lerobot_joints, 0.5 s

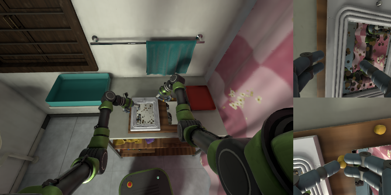R joints 11 26 67 38 -91 94, 628 -258 841, -1 -3 -100, -22 -98 3, 5, tips 0 -12 130, 12 12 131, -12 10 131. L joints -11 19 74 58 -86 87, 581 -13 855, 8 -32 -94, -19 -93 30, 61, tips 0 39 145, 12 -39 146, -12 -39 147. Torso joints 667. Base. Head -11 54. Camera 106 -15 1662, 57 -12 -81, -20 -98 0
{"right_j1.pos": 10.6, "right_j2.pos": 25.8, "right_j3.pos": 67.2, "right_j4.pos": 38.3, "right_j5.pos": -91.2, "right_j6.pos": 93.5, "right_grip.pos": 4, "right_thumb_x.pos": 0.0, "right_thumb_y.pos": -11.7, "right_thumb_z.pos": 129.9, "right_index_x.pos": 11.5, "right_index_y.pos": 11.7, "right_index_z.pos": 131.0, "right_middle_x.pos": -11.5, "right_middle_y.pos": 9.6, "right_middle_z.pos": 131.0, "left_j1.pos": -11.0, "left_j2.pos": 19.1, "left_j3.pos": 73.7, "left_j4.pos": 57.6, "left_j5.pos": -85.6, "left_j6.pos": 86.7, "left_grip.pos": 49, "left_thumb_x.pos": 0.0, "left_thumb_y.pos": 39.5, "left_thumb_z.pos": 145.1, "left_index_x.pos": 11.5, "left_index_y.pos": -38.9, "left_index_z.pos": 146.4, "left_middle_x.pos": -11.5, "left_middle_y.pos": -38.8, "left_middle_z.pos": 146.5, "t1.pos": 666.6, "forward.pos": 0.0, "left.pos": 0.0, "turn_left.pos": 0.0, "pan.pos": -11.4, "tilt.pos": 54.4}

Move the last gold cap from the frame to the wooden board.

{"right_j1.pos": 12.9, "right_j2.pos": 35.9, "right_j3.pos": 43.7, "right_j4.pos": 38.5, "right_j5.pos": -83.7, "right_j6.pos": 81.5, "right_grip.pos": 0, "right_thumb_x.pos": 0.0, "right_thumb_y.pos": -4.3, "right_thumb_z.pos": 126.6, "right_index_x.pos": 11.5, "right_index_y.pos": -0.1, "right_index_z.pos": 122.4, "right_middle_x.pos": -11.5, "right_middle_y.pos": -0.7, "right_middle_z.pos": 123.9, "left_j1.pos": -10.9, "left_j2.pos": 19.1, "left_j3.pos": 73.7, "left_j4.pos": 57.7, "left_j5.pos": -85.6, "left_j6.pos": 86.3, "left_grip.pos": 49, "left_thumb_x.pos": 0.0, "left_thumb_y.pos": 39.8, "left_thumb_z.pos": 145.1, "left_index_x.pos": 11.5, "left_index_y.pos": -39.6, "left_index_z.pos": 146.4, "left_middle_x.pos": -11.5, "left_middle_y.pos": -39.3, "left_middle_z.pos": 146.6, "t1.pos": 666.6, "forward.pos": 0.0, "left.pos": 0.0, "turn_left.pos": 0.0, "pan.pos": -11.5, "tilt.pos": 54.4}
